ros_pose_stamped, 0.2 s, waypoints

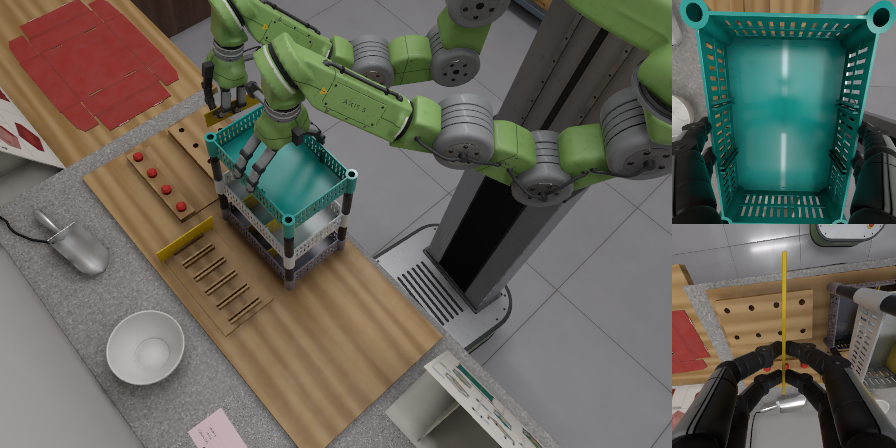R 507 -428 211, 20 0 -98, -3 100 0, 0, tips 19 -6 145, 18 6 146, -18 5 146, -18 -7 145. L 508 -190 309, 1 -7 -100, -99 -11 0, 126, tips 18 82 141, 18 -82 141, -18 -82 141, -18 83 141. Base. Camera 822 337 1184, -32 -36 -88, -82 57 6
right_pose: {position: {x: 0.5067, y: -0.4284, z: 0.2110}, orientation: {x: -0.013, y: 0.995, z: 0.001, w: 0.102}}
right_gripper: {position: 0.0000}
right_thumb: {thumb_x: 0.0187, thumb_y: -0.0060, thumb_z: 0.1454}
right_index: {index_x: 0.0184, index_y: 0.0061, index_z: 0.1457}
right_middle: {middle_x: -0.0184, middle_y: 0.0051, middle_z: 0.1456}
right_ring: {ring_x: -0.0184, ring_y: -0.0070, ring_z: 0.1453}
left_pose: {position: {x: 0.5078, y: -0.1903, z: 0.3095}, orientation: {x: 0.746, y: -0.665, z: 0.026, w: 0.021}}
left_gripper: {position: 0.1261}
left_thumb: {thumb_x: 0.0184, thumb_y: 0.0823, thumb_z: 0.1411}
left_index: {index_x: 0.0184, index_y: -0.0823, index_z: 0.1415}
left_middle: {middle_x: -0.0184, middle_y: -0.0824, middle_z: 0.1409}
left_ring: {ring_x: -0.0184, ring_y: 0.0832, ring_z: 0.1407}
base: {forward: 0.0000, left: 0.0000, turn_left: 0.000}

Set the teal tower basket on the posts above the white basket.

right_pose: {position: {x: 0.5070, y: -0.4281, z: 0.2115}, orientation: {x: -0.016, y: 0.995, z: 0.001, w: 0.102}}
right_thumb: {thumb_x: 0.0186, thumb_y: 0.0212, thumb_z: 0.1277}
right_index: {index_x: 0.0184, index_y: -0.0319, index_z: 0.1187}
right_middle: {middle_x: -0.0184, middle_y: -0.0322, middle_z: 0.1164}
right_ring: {ring_x: -0.0184, ring_y: 0.0313, ring_z: 0.1169}
left_pose: {position: {x: 0.5081, y: -0.1897, z: 0.2918}, orientation: {x: 0.741, y: -0.671, z: 0.029, w: 0.019}}
left_thumb: {thumb_x: 0.0184, thumb_y: 0.0601, thumb_z: 0.1481}
left_index: {index_x: 0.0184, index_y: -0.0439, index_z: 0.1516}
left_middle: {middle_x: -0.0184, middle_y: -0.0459, middle_z: 0.1503}
left_ring: {ring_x: -0.0184, ring_y: 0.0460, ring_z: 0.1514}
base: {forward: 0.0001, left: 0.0005, turn_left: 0.000}
